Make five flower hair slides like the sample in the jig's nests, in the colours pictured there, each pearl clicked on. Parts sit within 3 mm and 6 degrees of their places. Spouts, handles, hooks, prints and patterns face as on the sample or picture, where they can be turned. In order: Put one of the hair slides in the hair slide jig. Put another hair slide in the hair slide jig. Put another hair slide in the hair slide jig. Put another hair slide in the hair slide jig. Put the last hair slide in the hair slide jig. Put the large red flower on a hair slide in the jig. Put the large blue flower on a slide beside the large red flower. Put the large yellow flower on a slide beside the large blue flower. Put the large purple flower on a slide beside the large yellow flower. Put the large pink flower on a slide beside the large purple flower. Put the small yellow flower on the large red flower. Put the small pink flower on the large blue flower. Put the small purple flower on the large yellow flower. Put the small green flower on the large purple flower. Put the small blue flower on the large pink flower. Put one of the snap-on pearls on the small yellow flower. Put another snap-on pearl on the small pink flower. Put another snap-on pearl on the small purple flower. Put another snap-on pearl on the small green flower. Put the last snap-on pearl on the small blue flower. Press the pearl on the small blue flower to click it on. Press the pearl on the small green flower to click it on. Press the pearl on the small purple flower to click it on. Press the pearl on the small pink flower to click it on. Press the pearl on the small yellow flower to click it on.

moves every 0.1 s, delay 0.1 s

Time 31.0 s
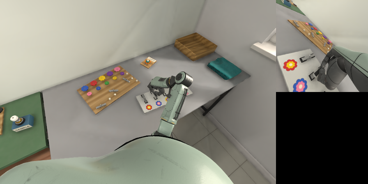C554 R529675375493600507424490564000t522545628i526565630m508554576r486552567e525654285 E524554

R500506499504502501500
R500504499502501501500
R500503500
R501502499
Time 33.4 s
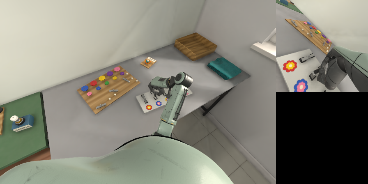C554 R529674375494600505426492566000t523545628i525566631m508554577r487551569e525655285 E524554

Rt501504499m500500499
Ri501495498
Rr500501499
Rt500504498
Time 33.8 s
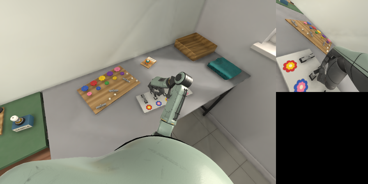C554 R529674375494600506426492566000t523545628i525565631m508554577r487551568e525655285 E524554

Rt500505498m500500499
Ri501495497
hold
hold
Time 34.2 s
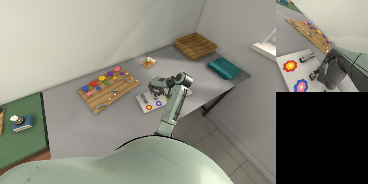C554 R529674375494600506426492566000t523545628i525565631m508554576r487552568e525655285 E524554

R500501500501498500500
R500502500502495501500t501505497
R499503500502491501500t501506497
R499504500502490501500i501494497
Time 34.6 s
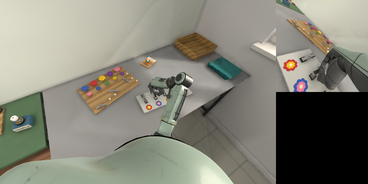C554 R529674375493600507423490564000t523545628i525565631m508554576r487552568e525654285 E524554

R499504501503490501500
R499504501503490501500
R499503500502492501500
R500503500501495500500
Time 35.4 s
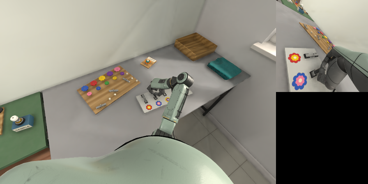C554 R529678375490599510412487546000t523545628i525565631m508554576r487552568e527653287 E524554

R501502498498500499500
R500503500496500498500
R499504501495500498500
R499504501496500499500
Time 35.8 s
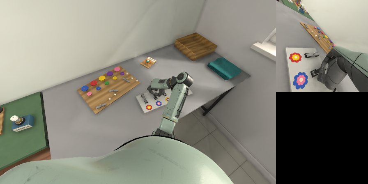C554 R529678375491599507412489546000t523546628i525565631m508554576r487552568e527652288 E524554

hold
R500501500
hold
hold
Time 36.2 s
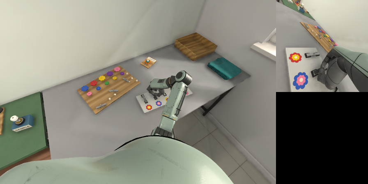C554 R528679375492600504412491547000t523546628i525565631m508554576r487552568e527652290 E524554

Rt501503498i501496498
Rt499500500i500499500
Rt500499500i500501500
hold
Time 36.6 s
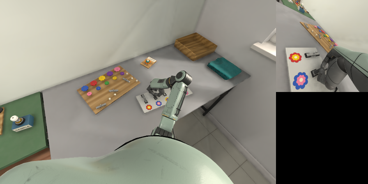C554 R529679375492600504412491547000t522545628i525565631m508554576r487552568e527652290 E524554

Rt500499500i500501500
Ri500501500
Rt500495500i499505499m500500501r500500501
Rt500495500i499507499m500499506r500498505
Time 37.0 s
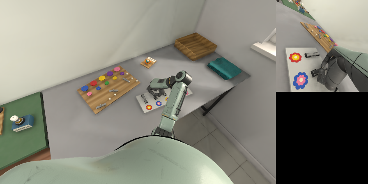C554 R529679375492600504412491547000t522543629i525567631m508554576r487552568e527652290 E524554

Ri499505500m500498509r500499506
Rt499500500m500498509r500499506
R500498500t500501500m500500507r500499506
R500496500m500500503r500498505
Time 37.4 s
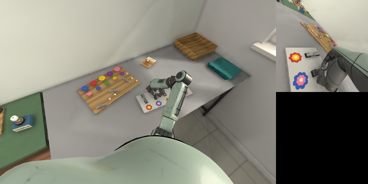C554 R529679375492600504412491547004t522539629i524573631m508551584r487551574e527652290 E524554

R500492500m500501502r500498504
R500489500m500501502
R498487499t500499500i500501500
R494486498
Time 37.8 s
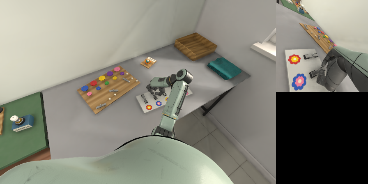C554 R528676375492600504412491547004t522540629i524573631m508552589r487548579e528651290 E524554

R485485496500504500500
R475486493500511500500
R464490489500518500500
R455493487500523500500
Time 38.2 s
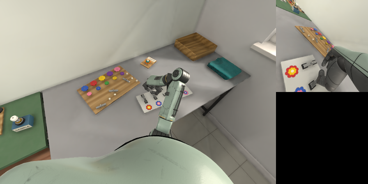C554 R520669373493600505418492556005t522539629i524574631m508553589r487548579e524653288 E524554

R449495485500525500500
R448497485500525500500
R451499486500524500500
R455501487500523500500
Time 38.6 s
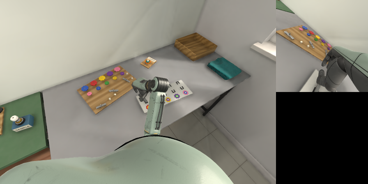C554 R499667367496600507444492583005t522539629i524574631m508553589r487548579e511661273 E524554

R457502487500522501500
R459502488500520501500
R462502489501519500500
R463503489501518500500
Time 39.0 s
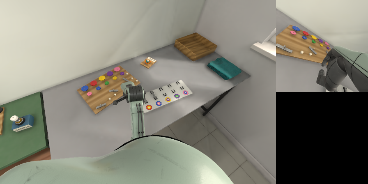C554 R480668361498600508474492596005t522539629i524574631m508553589r487548579e503664261 E524554

R462503489500518501500
R462504490500519501500
R462504490500520500500
R460504489500520500500
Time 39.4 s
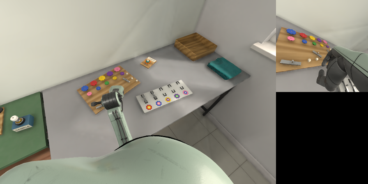C554 R463670357500600509503491600005t522539629i524574631m508553589r487548579e498664258 E524554

R460505489499520500500
R463506489499519500500
R467506491500516500500
R474505493500513500500
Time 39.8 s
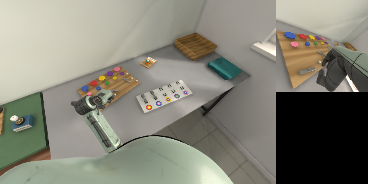C554 R447672352503600508532491594005t522539629i524574631m508553589r487548579e489663262 E524554

R482504495499509500500
R489503497499506501500
R493503498500504501500
R497502499
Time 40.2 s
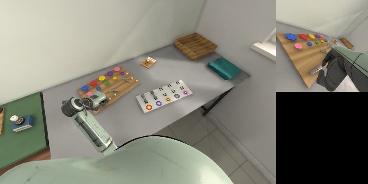C554 R439674350504600508544492589005t522539629i524574631m508553589r487548579e483661264 E524554

hold
R500501500
hold
hold
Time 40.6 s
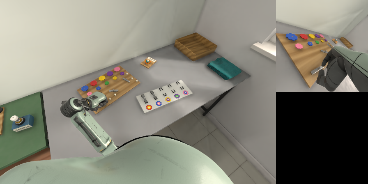C554 R439674350504600508545492589005t522539629i524574631m508553589r487548579e482661264 E524554

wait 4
R501502503
R501505506
R500507505
R500508503
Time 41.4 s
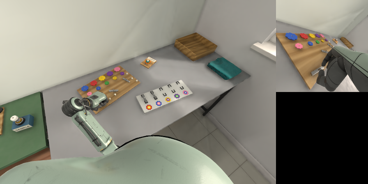C554 R439676351504600507545492589005t522539629i524574631m508553589r487548579e482661265 E524554

R500508502
R501507501
R500505500
R500503500
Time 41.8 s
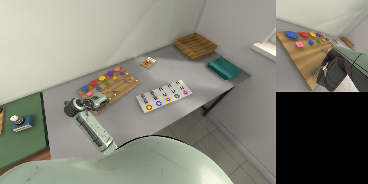C554 R439679352504600507545492589005t522539629i524574631m508553589r487548579e483661264 E524554

hold
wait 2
Rt500504500i500496500
Rt500505500i501495500
Ri501495500
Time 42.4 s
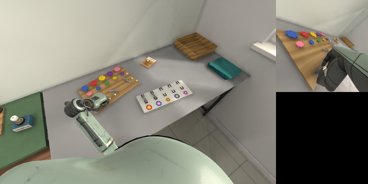C554 R439680352504600508544492589004t522540629i524574631m508553589r487548579e483661264 E524554

Rt500503500i501494500
Rt500503500i500495500
Rt500503500i500495500
Rt500500499i500499499
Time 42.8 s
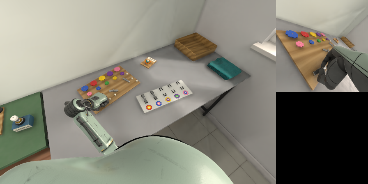C554 R439680352504600508544492589000t522544629i525567631m508553589r487548579e483661264 E524554

Rt501502498i501496497m500500498r500501499
Rt501505497i501494496m500500496r500500496
Rt501506496i501494496
R500498500t500507497i501494497m500500496r500500496
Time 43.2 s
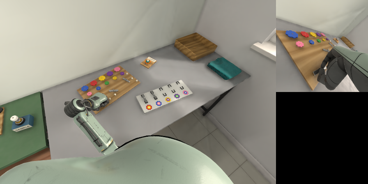C554 R439680352504600508544492589000t522545628i525565630m508553587r487549578e483661264 E524554

R500494500i501494497m500500496r500500497
R502489500t501506498m500500496r500500497
R505486501m500500496r500501497
R513486504500498499500
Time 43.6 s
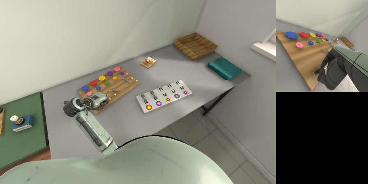C554 R439677352504600508544492589000t522545628i525565630m508553582r487548573e483661264 E524554

R522487506500493499500m500500496r500501497
R531489509499488500500
R539490511500484500500m500501497r500501497
R544492512500483500500
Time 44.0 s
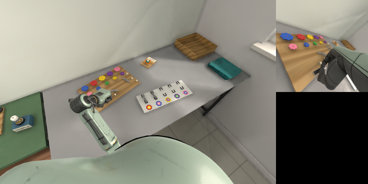C554 R448671355503600507535492593000t522545628i525565630m509553578r487550570e487662264 E524554

R544494512500483500500
R544496512501483500500r500501499
R543498512501483500500
R543498512500483500500
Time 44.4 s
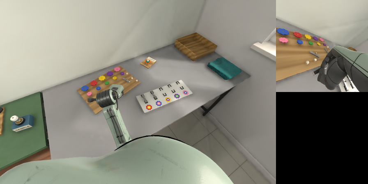C554 R467669360501600508509492599000t522545628i525565630m508554576r487551568e497664261 E524554

R543499512500483500500
R542499512501484500500
R542500512501484500500
R542501512500484500500
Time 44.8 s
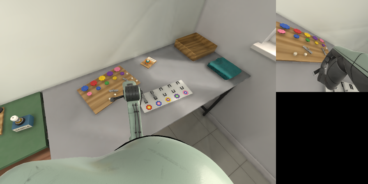C554 R486668365499600508484492598000t522545628i525565630m508554576r487551567e503664262 E524554

R543501512500483500500
R544502513500482499500
R544502513500483499500
R544502513500483500500
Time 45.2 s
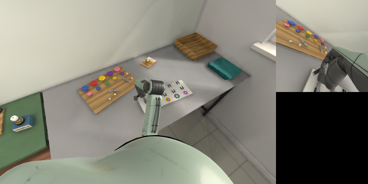C554 R505669371497600508458491591000t522545628i525565630m508554576r487551567e510662271 E524554

R544502513500483500500
R544503513500483500500
R544504512500482499500
R543504512500483499500
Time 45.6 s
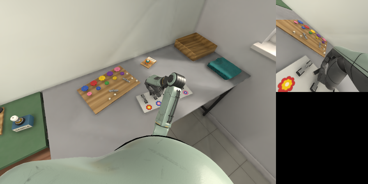C554 R524670376494600507436491576000t522545628i525565630m508554576r487551567e522656283 E524554

R537504511500485500500
R530504509500488500500
R522504506500491499500
R515503504500494499500
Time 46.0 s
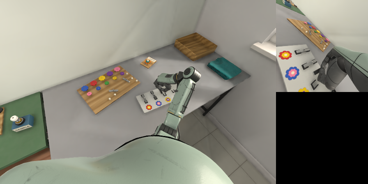C554 R541672381493600505420491559000t522545628i525565630m508554576r487551567e533648293 E524554

R509503503500496499500
R506502502500498500500
R503501501500499500500
R501501500
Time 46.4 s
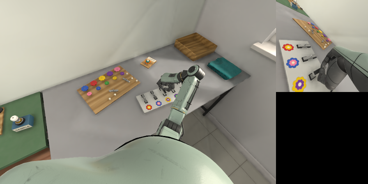C554 R546673382493600505416491554000t522545628i525565630m508554576r487551567e537644297 E524554

hold
hold
hold
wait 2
R500504500502499501500
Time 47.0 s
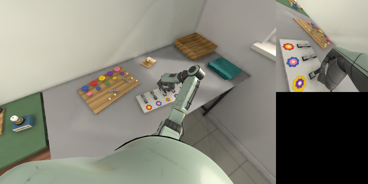C554 R546674382493600505416491553000t522545628i525565630m508554576r487551567e537644297 E524554

R499508500504498502500
R499508500504498502500
R500506501504498501500
R500504501
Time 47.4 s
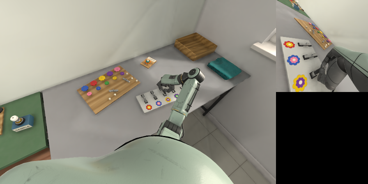C554 R546677383490599509415487551000t522545628i525565630m508554576r487551567e537645295 E524554

R500503500
R500502499
R501502498
R500502499498500499500
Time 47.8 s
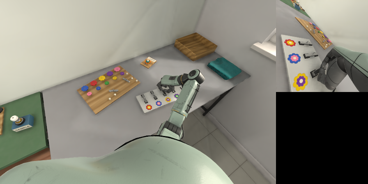C554 R546678383490599511414486550000t522545628i525565630m508554576r487551567e537646295 E524554

R499502500496500498500
R499503501495500498500
R500503501496500499500
R500501501
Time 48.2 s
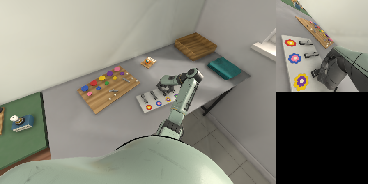C554 R546679382492600505414491550000t522545628i525565630m508554576r487551567e537645296 E524554

hold
R500500500
hold
Rt501505498i501495498
Rt500502499i500498499
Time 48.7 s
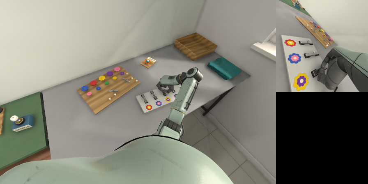C554 R546679383493600504414491551000t522545628i525565630m508554576r487551567e537644297 E524554

Rt500499500i500501500
hold
Rt500499500
Rt500499500i500501500
Rt500497500i499503500
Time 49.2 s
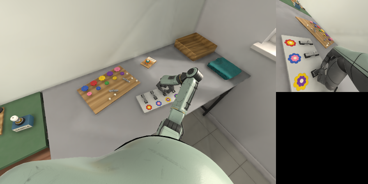C554 R546679383493600504414491551000t522544628i525566631m508554576r487551567e537644297 E524554

Rt500495499i499505499
Rt500496500m500500501r500499501
Rt500499500i499503500m500499506r500498506
Rt500501501m500500507r500499507
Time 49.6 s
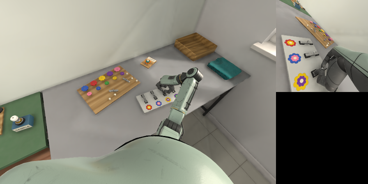C554 R546679383493600504414491551003t522540628i524571630m508554576r487551567e537644297 E524554

R500497500i500501501m499500507r500500508
R500494500m499500507r500499506
R500490500m500498505r500499505
R499488500t500498500i500502500m500499504r500499503
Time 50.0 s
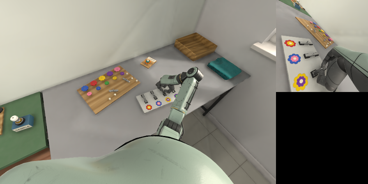C554 R546678383493600504414491551003t522540629i524572631m508553585r487550577e537644297 E524554

R496486500
R491485500500501500500
R480486500500509500500
R469488499500517500500m500500501
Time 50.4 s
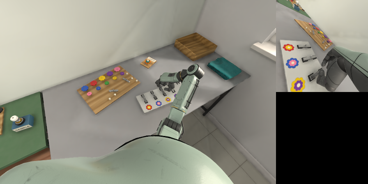C554 R544672383493600505415491551005t522539629i524574631m508552589r487549579e536644298 E524554

R460491498500523500500
R454493498500526500500
R451497498500528500500
R450499498500529500500
